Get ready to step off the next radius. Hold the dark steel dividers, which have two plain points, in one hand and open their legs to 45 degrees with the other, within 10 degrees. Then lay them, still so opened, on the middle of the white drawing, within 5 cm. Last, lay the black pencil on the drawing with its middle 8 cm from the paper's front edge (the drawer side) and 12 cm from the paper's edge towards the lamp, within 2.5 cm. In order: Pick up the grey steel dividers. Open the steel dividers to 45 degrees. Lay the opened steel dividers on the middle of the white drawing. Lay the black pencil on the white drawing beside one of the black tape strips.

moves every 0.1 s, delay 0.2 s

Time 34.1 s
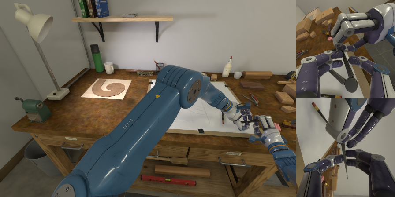C536 R629616365510498599484401499000t500489629i512506630m488507630e580572249 L619620363582556488462537415010t500515629i512487631m488487630e516544320

Lt500496500i500505500m500505500
Lt500496500i500505500m500505500
Lt500498498i500502499m500502499
Lt500493494i500505496m500506495
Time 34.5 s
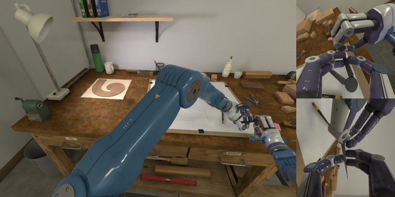C536 R629616365510498599485401499000t500489629i512506630m488507630e580572249 L619619363582555487462537415001t500511630i512493631m488492631e516544320

Lt500488490i500509493m500511492
Lt500487491i500509494m500512492
Lt500487492i500508496m500514492
hold
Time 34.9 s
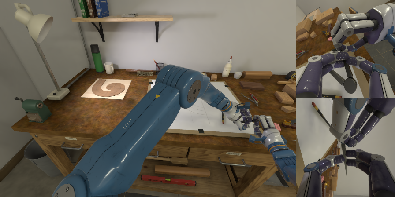C536 R629616365510498599485401499000t500489629i512507631m488507630e580572249 L619619363582556487462537415000t500509628i512499626m488493630e516544320

Lt500487492m500515492
Li500506496
Lt500487491m500516491
hold
Rt500507496i500493495m500493495
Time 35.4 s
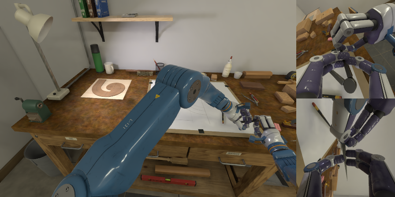C536 R629617365510498599485401499000t500489629i512507631m488507630e580572249 L619619363582556487462537415000t500508628i512501627m488492630e516544320

Rt500502499i500498499m500497499
Rt500499500i500501500m500501500
Rt500497500i500503500m500503500
Rt500495500i500505499m500505499
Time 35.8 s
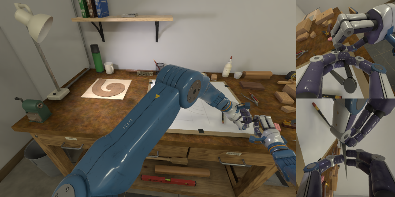C536 R629617365510498599485401499001t500489629i512507631m488507631e580572249 L619619363582556487462537415000t500508628i512501627m488493630e516544320

Rt500490501i500511499m500510499
Rt500494501i500509500
Ri500505500m500505500
hold
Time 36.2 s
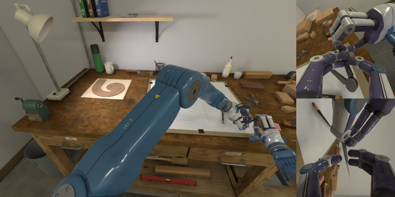C536 R629616365510498599485401499017t500481630i512515631m488515630e580572249 L619619363582555487462537415000t500507628i512501627m488493631e516544320

Rt500501500
Lt500487492i500507495m500517489
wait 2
R493498488 L495499505500499501500
R493498478 L493499512500497503500
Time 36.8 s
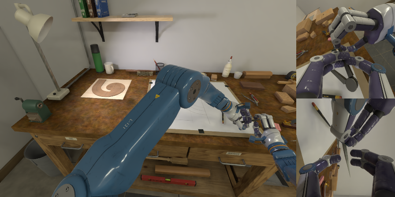C536 R629616365510498599485401499020t500481630i512518631m488518630e580572249 L619619363582555487462537415000t500507628i512501627m488493631e516544320

R496496467 L488501518500494505500
R501493459500500500500 L483502523501491506500
R508488455 L478504527502488508500
R512485454 L475504530502486509500
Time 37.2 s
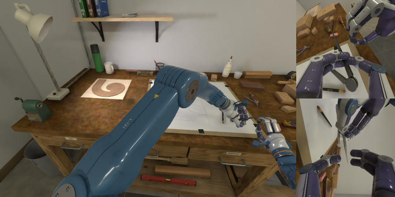C536 R629616357510498599485401500020t500481630i512518631m488518630e580564247 L617620369580559491465535413000t500507628i512501627m488493631e515545322

R515484453 L473504533503484509500t500488493i500506496m500517488
R515485453 L471503534504483508500
R515485453 L471501536504483508500
R516484452 L471500540503483507500
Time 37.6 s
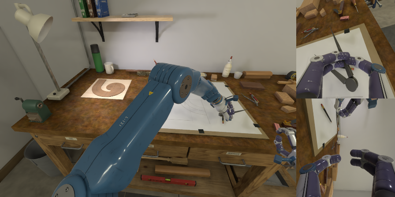C536 R635611338511498599485401500020t500481630i512518631m488518630e585551239 L607623383572569508478533408000t500507628i512501627m488493631e511543325

R515485455 L472500541503482506500
R514486459 L471501542502482505500
R511489467 L470502543502482504500
R507493477500500499500 L469506540501481504500
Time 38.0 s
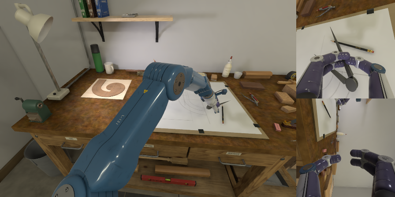C536 R642605318511498599485401499020t500481630i512518631m488518630e592542226 L596624401560575527498535406000t500507628i512501627m488493631e507544328

R502496489 L470508535501482503500
R500498496 L471509530502484501500
L475511523503487501500
L480514514502490501500
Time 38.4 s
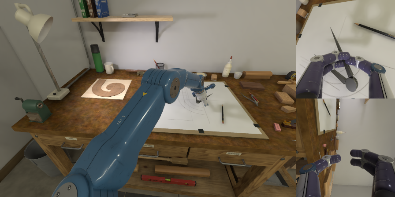C536 R646602309511498599484401499020t500481630i512518631m488518630e596538216 L584626420548577542521537409000t500507628i512501627m488493631e506551333

L486515505
L491516498
L493515494500499501500t500488493m500518487
L493515493
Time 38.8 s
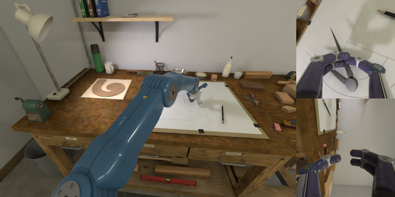C536 R646602309511498599484401499020t500481630i512518631m488518630e597538216 L577631429541576550533539414000t500507628i512501627m488493631e505557335

L493513492
L493512492
L493511492
L493510492
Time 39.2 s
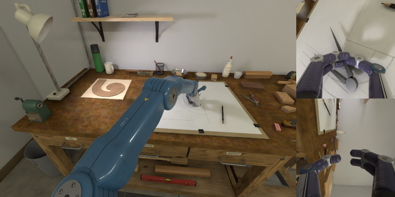C536 R646602309511498599484401499020t500481630i512518631m488518630e597539216 L577636429541576551534539415000t500507628i512501628m488493631e506559336

L493508492
Lt500486490i500507495m500516491
hold
hold
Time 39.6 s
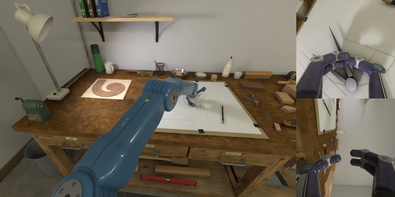C536 R646602309511498599484401499020t500481630i512518631m488518630e597539216 L577637430541575551534540415000t500507628i512501628m488493631e506561336

hold
hold
L492508491
hold
hold
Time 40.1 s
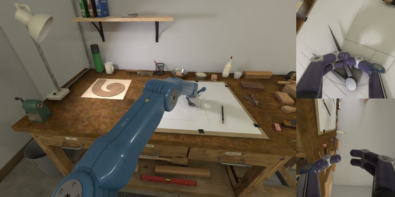C536 R646602309511498599484401499020t500481630i512518631m488518630e597539216 L577637430541575551534540415000t500507628i512501627m488492632e506561336

hold
hold
Lt500492494i500501498m500511493
Lt500503499i500491502m500501497
